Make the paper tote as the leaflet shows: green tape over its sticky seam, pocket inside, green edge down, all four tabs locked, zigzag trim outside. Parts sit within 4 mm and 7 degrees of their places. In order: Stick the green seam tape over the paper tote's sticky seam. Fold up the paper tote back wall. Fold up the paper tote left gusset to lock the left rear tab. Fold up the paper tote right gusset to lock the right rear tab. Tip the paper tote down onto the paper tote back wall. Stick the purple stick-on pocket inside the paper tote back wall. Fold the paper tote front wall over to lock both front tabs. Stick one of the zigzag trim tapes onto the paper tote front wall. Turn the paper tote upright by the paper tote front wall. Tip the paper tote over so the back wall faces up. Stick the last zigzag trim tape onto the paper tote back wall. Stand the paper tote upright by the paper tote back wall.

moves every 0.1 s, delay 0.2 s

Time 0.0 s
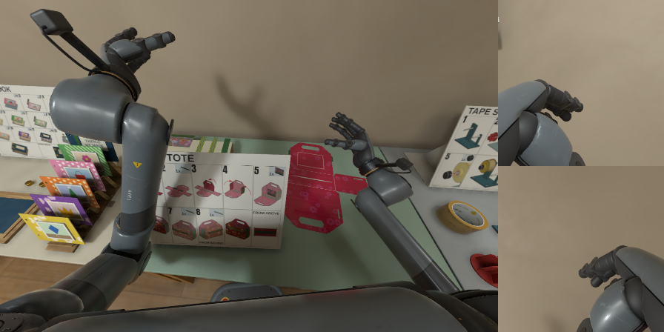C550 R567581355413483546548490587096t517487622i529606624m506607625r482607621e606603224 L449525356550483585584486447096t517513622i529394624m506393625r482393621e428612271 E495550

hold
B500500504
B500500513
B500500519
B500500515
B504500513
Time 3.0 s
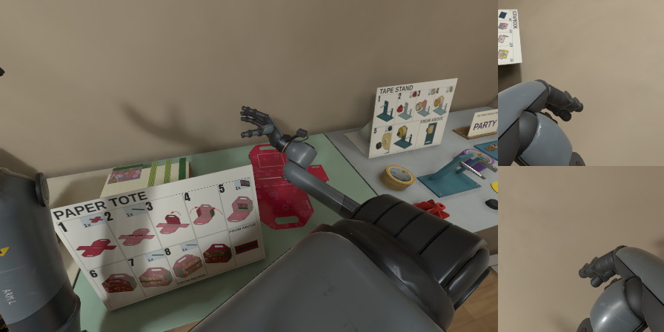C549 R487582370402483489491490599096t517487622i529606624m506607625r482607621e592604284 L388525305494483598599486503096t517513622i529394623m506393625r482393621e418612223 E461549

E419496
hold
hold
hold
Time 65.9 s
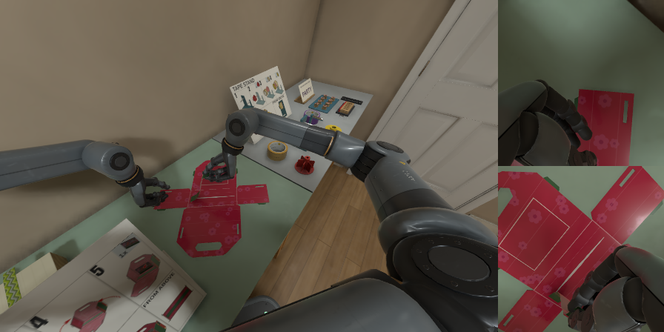C546 R466606345412547489547588495000t516540623i524552625m506553625r486543556e577571320 L426621336549571551549429551012t517468623i525439624m506439624r487460567e381534253 E484546

R500500500502500500500
R500500500501500500500
hold
hold
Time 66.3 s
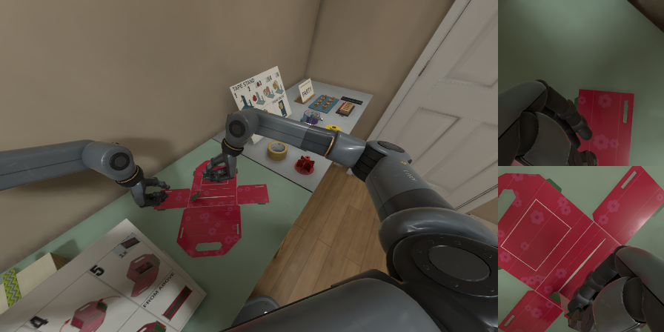C546 R466606345412547490547588498000t516540623i524552625m506553625r486543556e577570320 L426621336549571551549429551012t517468623i525439624m506439624r487460567e381534253 E484546

R504510500501500498500 L514503505
R509520500501500495500 L528506511
R515522501501500494500 L533508514
R517519502500501494500 L533508513
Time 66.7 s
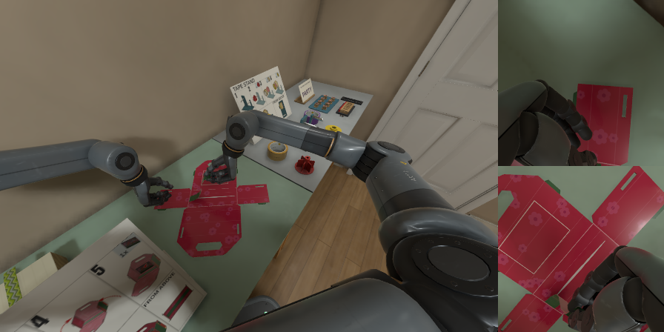C546 R467610345413549490549587499000t516540623i524552625m506553625r486543556e578571320 L430622338549571551549429551012t517468623i525439624m506439624r487460567e382534255 E484546

R511511500500500496500 L529509511500501500500
L525510509
L519513507
R500500500 L514515506
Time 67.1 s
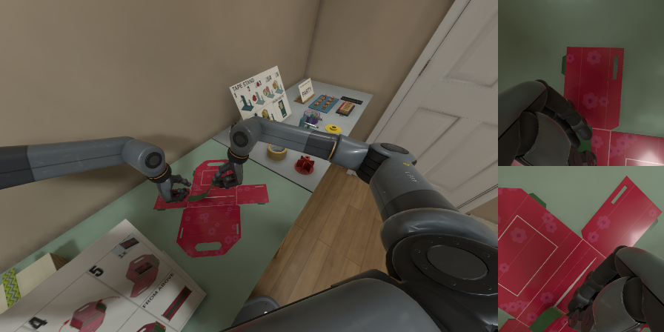C546 R472616345417555491555583499000t516540623i524552625m506553625r486543556e580571319 L443626343549571551549429551012t517468623i525439624m506439624r487460567e388537266 E484546

R500500500 L511517505
L509516505
Rt502507497m500497498 L505510502
L501503500
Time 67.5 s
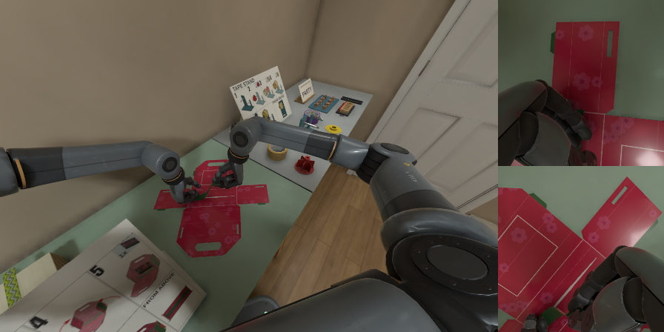C546 R472616345417555491555583499000t516540623i524552625m506553625r486543556e580571319 L450633346549571551549429551012t517468623i525439624m506439624r487460567e393541273 E484546

hold
Lm500497501
L500501500
L500503500m500496502
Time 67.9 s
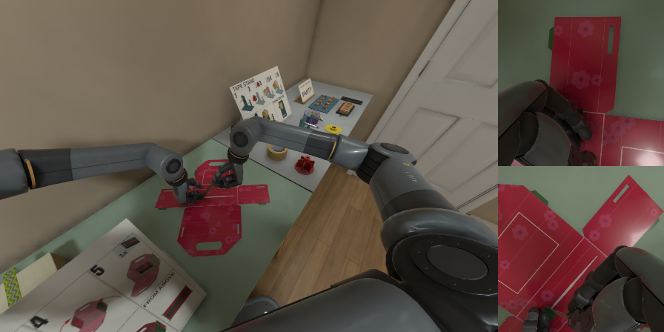C546 R472616345417555491555583499000t517539623i524552624m506553624r486543556e580571319 L451635347549571551549429551011t517468623i525439624m506441623r487460567e394542275 E484546

L500505499m500496502
L500506499m500495502
L500506500m500493502
R501500501 L500506500m500491503
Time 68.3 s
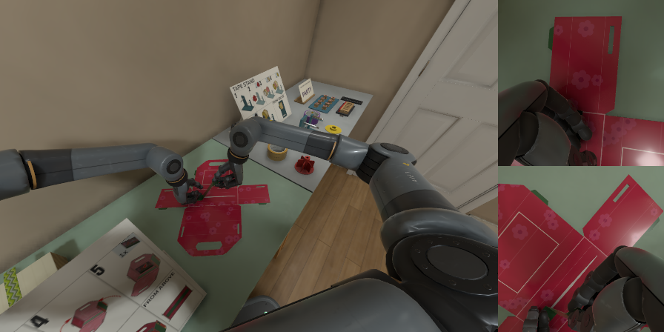C546 R472616345417555491555583500000t517539623i524552624m506553624r486543556e580571319 L451635347549571551549429551010t517468623i525439624m506443623r487460567e394542275 E484546

L500507500m500490504
Lm500488504
Lm500487505
Lm500485505
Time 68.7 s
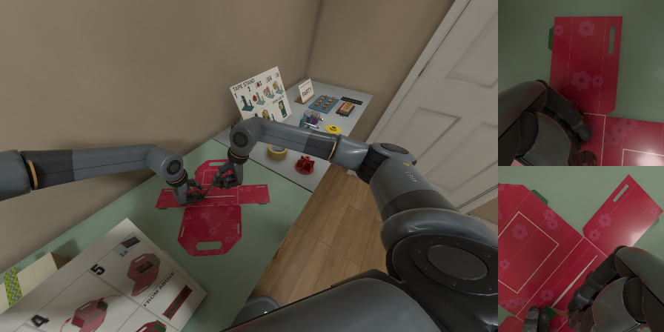C546 R472616345417555491555583500000t517540623i524553625m506553624r486543556e580571319 L451636347549571551549430551009t517468623i525439624m506445622r487460567e394543275 E484546

Lm500484505
Lm500483505
Lm500482505
L500508500m500482506
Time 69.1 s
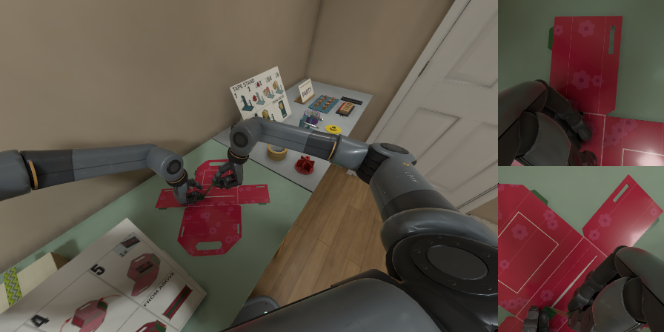C546 R472616345417555491555583500000t517540623i524553625m506553624r486543556e580571319 L451635347549571550549430551010t517468623i525439624m506444623r487460567e394543275 E484546

Lm500481506
Lm500480506
Rt500507498
Lm500479505
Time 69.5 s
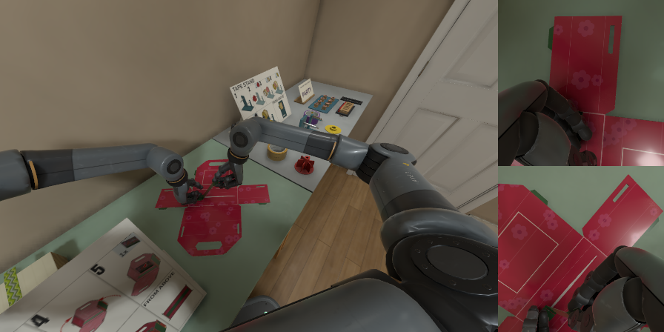C546 R472616345417555491555583500000t517540623i524553625m506553624r486543556e580571319 L451635347549571551549430551010t517468623i525439624m506443624r487460567e394543275 E484546

hold
L500509500m500478505
Lm500478505
Lm500477505
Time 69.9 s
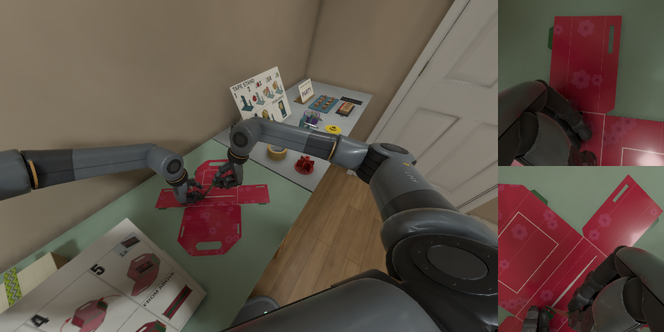C546 R472616345417555491555583500000t517540623i524553625m506553624r486543556e580571319 L451635347549571550549430551011t517468623i525439624m506442624r487460567e394543275 E484546

R502501502
R509509503500501497500 Lm500477505
R517518504500502495500 L499509499m500477505
R519523503500502493500 Lm500476505
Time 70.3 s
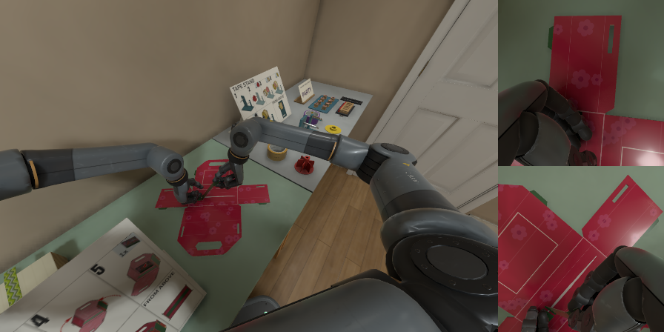C546 R473617345417556491556583500000t517540623i524553625m506553624r486543556e580571319 L451635347549571550549430551011t517468623i525439624m506441624r487460567e394543276 E484546

R517524503500501492500 L499509499
R513522503500500493500 L499509499
R509521502500500494500
R507520503500500494500 Lm500477505
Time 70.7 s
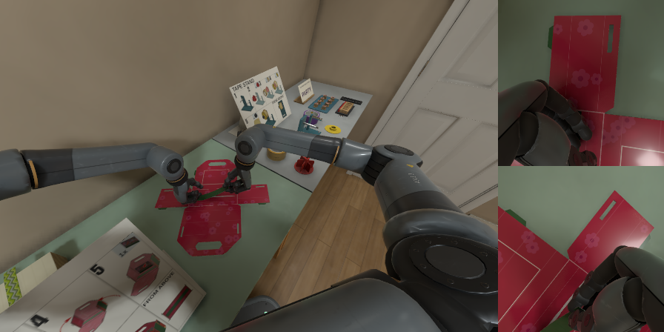C546 R481627346423564493564577499000t516540623i524553625m506553624r486543556e582571318 L451635347549571551549429551012t517468623i525439624m506440624r487460567e394543275 E484546

R506517503500500494500
R504510503500500496500
Lm500477504
hold
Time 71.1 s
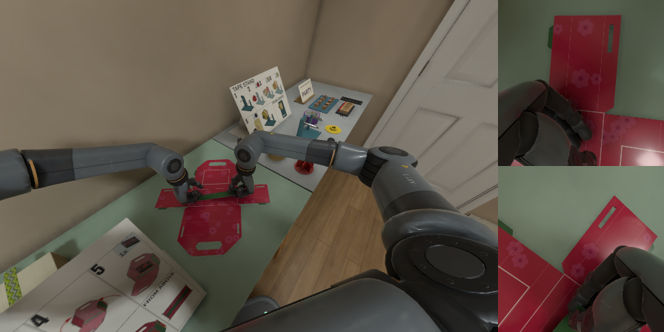C546 R484634347429570493570571499000t516540623i524552625m506554625r486543556e581573318 L451635347549571551549429551012t517468623i525439624m506440625r487460567e394543276 E484546

hold
L498503499
L496497498
L486497498m500479504
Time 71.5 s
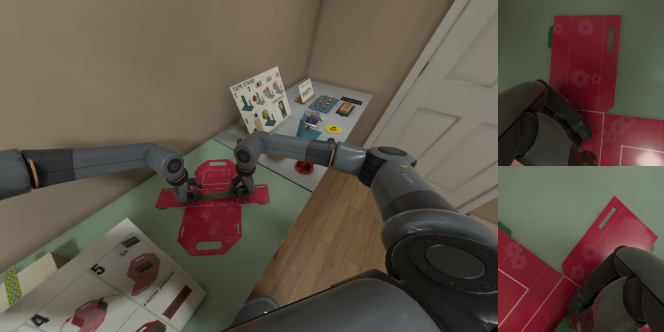C546 R484635347429570493571571499000t516539623i524552625m506554624r486543556e581573318 L451635347549571551549429551012t517468623i525439624m506439625r487460567e394543276 E484546

Rt502507498m500496498 L476499497m500486502
R501499500 L471502496m500491501
L472504497m500496500
L482509499m500499500
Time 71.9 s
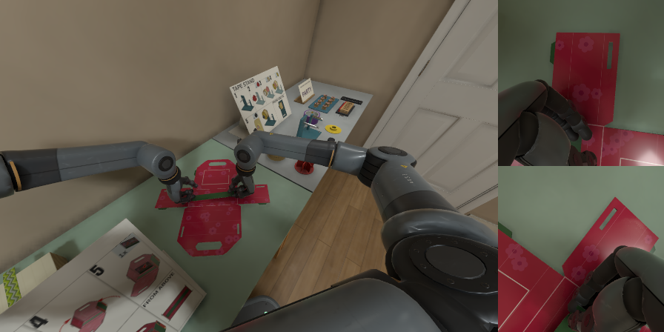C546 R485635347429570493571571499000t516539623i524552624m506553624r486543556e581573318 L445632346549571551549429551019t517468623i525439624m506425628r487460567e391541272 E484546

L492514500m500501500
L497513500m500499501
Lm500496502
hold
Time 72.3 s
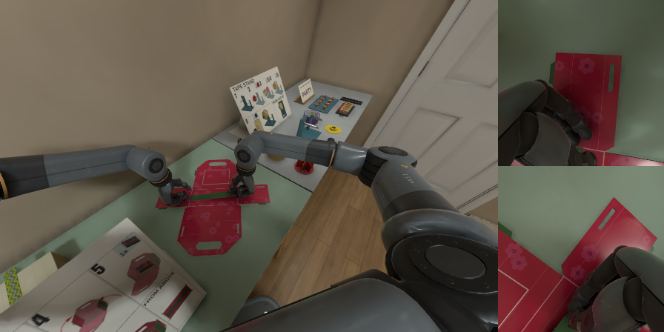C546 R485634347429570493571571499000t517539623i524552624m506553624r486543556e581573319 L438634346549571550549430552014t517468623i525439624m506436625r487460567e388543269 E484546

Lm500492503
L500507503
L500506503
Lm500490503
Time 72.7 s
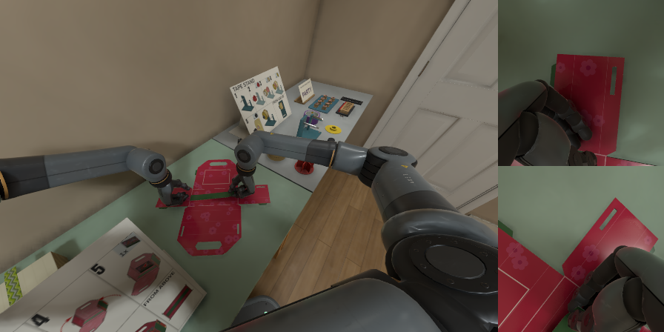C546 R485635347429570493571571499000t517539623i524552624m506553624r486543556e581573319 L438635345549572550549430552012t517468623i525439624m506441624r487460567e388543269 E484546

hold
hold
Lm500489503
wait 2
R501501502
R502501502
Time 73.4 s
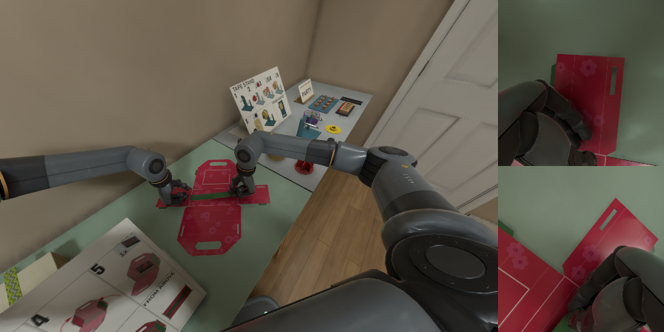C546 R485634347429570493571571499000t517539623i524552624m506553624r486543556e581573319 L438635346549571550549430552012t517468623i525439624m506440624r487460567e388543269 E484546

R503501502 Lm500489503
R503501502
R503501502 Lm500488503
R502501502 L500506502
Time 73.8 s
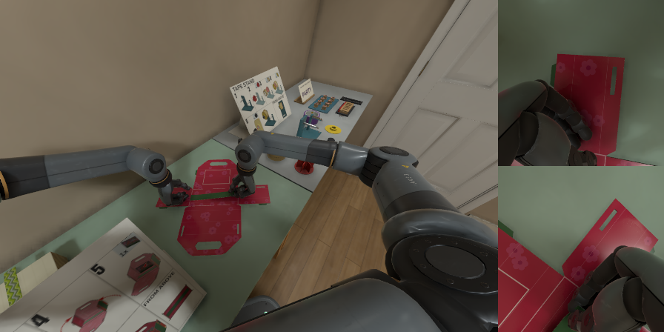C546 R485634347429570493571571499000t517539623i524552624m506553624r486543556e581572318 L438635346549571550549430552012t517468623i525439624m506440624r487460567e389543269 E484546

Lm500488504
hold
hold
hold
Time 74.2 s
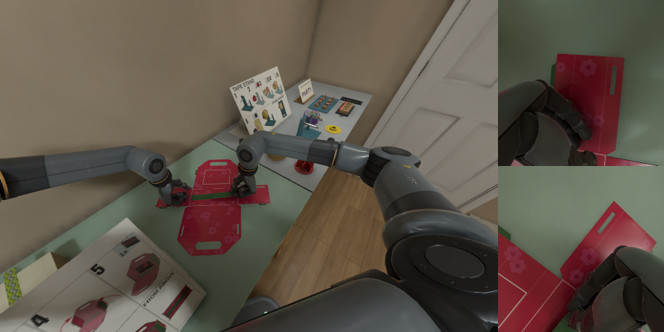C546 R486634347429570493571571499000t517539623i524552625m506553624r486543556e582572318 L438635346549571550549430552012t517468623i525439624m506440624r487460567e389543269 E484546

hold
R500502502 L500506502
R500502503
hold
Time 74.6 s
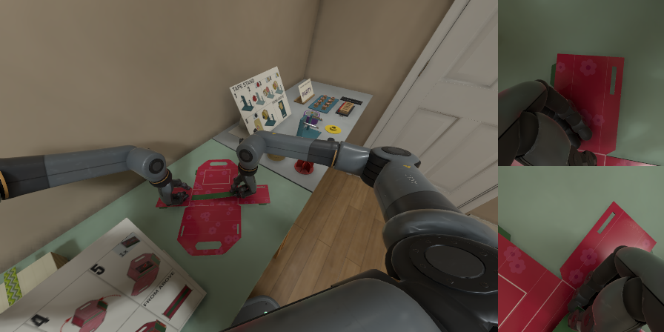C546 R486634347429570493571571499000t517539623i524552625m506553624r486543556e582572318 L438635346549571550549430552012t517468623i525439624m506439625r487460567e388543269 E484546

R500501502
hold
L499505502m500489503
L500498502
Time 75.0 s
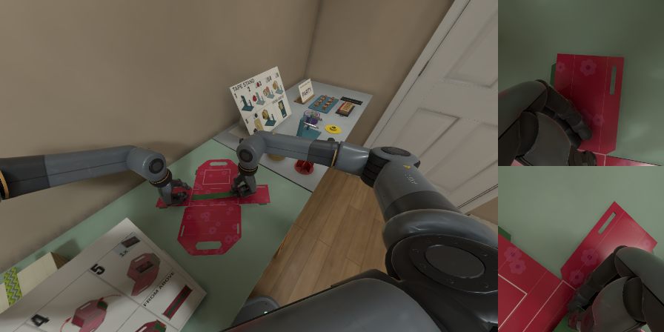C546 R486635347429570493571571499000t517539623i524552625m506553624r486543556e582572318 L438635346549571550549430552012t517468623i525439624m506439625r487460567e389543269 E484546

L503491502
L513491503501500500500
L524495505m500502499
L530498506m500508497
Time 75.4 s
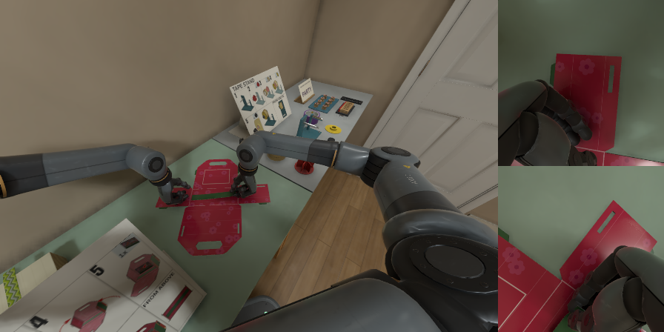C546 R486635347429570493571571499000t517539623i524552625m506553624r486543556e582572317 L439633346549571550549430552017t517468623i525439624m506431627r487460567e389542268 E484546

L528501507m500509497
L517507505m500506498
L506511502
L501508500
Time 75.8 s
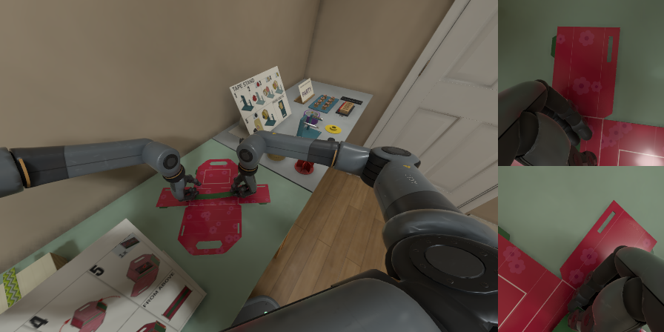C546 R486635347429570493571571499000t517539623i524552625m506553624r486543556e582572317 L450632348549571551549429551014t517468623i525439624m506436625r487460567e394542274 E484546

R499500499 L500503499
hold
L500502500
L500502500m500497501
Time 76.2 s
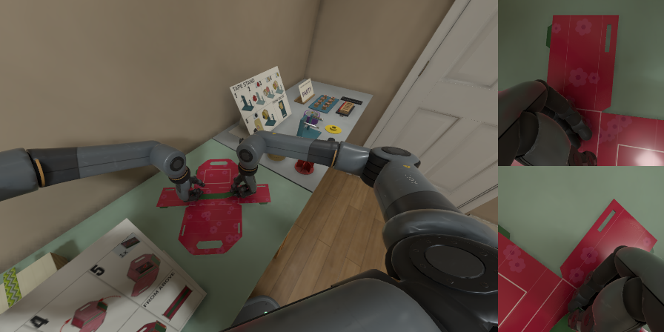C546 R486635347429570493571571499000t517539623i524552624m506553624r486543556e582572318 L452635349549571551549429551012t517468623i525439624m506441624r487460567e395544276 E484546

L500504500
L500506500m500496502
L500507500
L501507501m500494503
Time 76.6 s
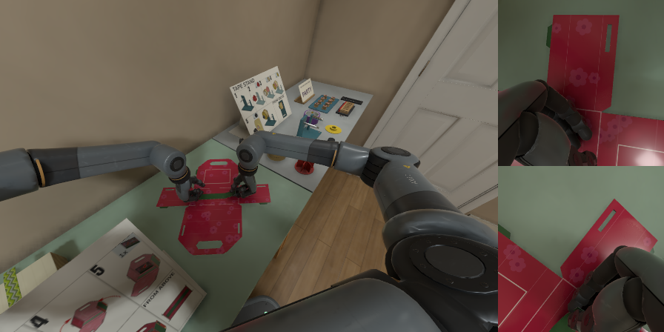C546 R486635347429570493571571499000t517539623i524552624m506553624r486543556e582572318 L452635349549571551549429551011t517468623i525439624m506441623r487460567e395544276 E484546

R501501501 L501507501m500492503
L501508501m500490504
Lm500489504
Lm500487504
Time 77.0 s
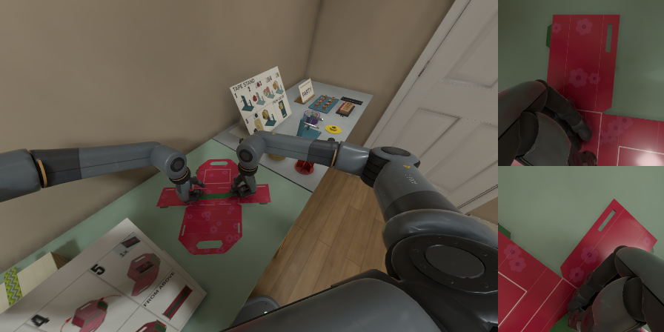C546 R486635347429570493571571499000t517539623i524552624m506553624r486543556e582572318 L452636349549571551549430551010t517468623i525439624m506444623r487460567e395544277 E484546

L501507501m500486505
Lm500485505
R500500501t501505499m500498499 Lm500484505
R499499501t500502500i500499500m500499500 L501508501m500483505
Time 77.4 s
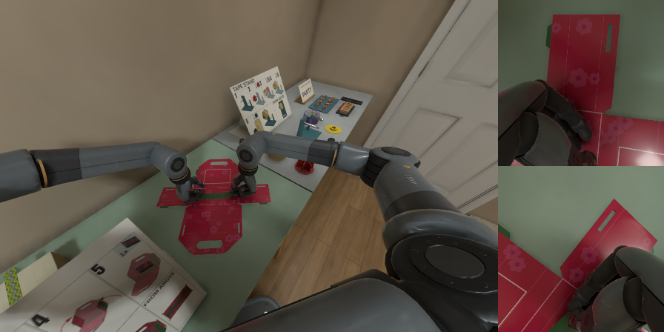C546 R486635347429570493571571499000t517539623i524552624m506553624r486543556e582572318 L452636349549571550549430551010t517468623i525439624m506445622r487460567e396544277 E484546

R499498501t500499500i500501500m500501500 L501509501m500482505
R498498501t500499500i500501500m500501500 Lm500482505
R498499501t500501500i500499500m500499500 Lm500481505
R498499501t500500499i500499500m500500499 Lm500480505
